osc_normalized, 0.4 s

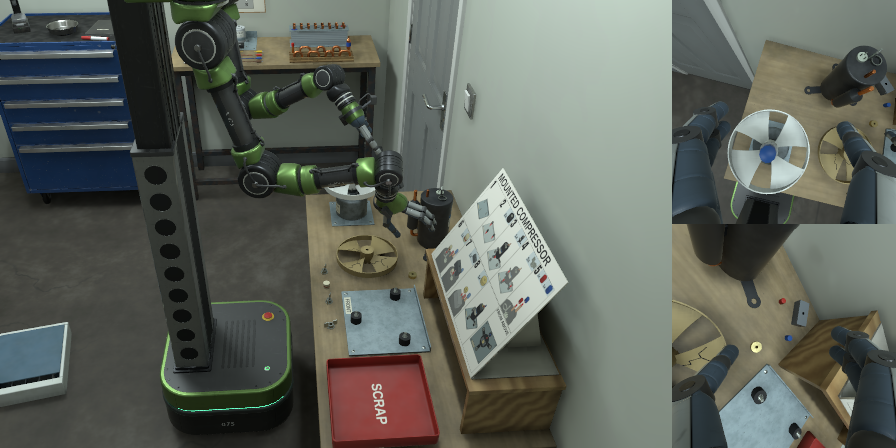R 605 -288 981, 61 -1 -79, 71 -45 55, 102, tips 0 -60 146, 12 59 147, -12 59 147. L 519 13 1100, 52 9 -85, 16 -99 0, 120, tips 0 69 146, 12 -68 147, -12 -68 147. Base. Camera 271 -1675 2017, 7 81 -59, 100 -8 1

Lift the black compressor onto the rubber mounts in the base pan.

[0.235, 0.086, 0.135, -0.074, -0.048, 0.449, -0.62, 0.000, 0.000, 0.000, 0.000, 0.000, 0.000, 0.000, 0.000, 0.000, 0.000, 0.000, 0.000, 0.000, 0.000, 0.000, -0.90, 0.000, 0.000, 0.000, 0.000, 0.000, 0.000, 0.000, 0.000, 0.000, 0.000, 0.000, 0.000]
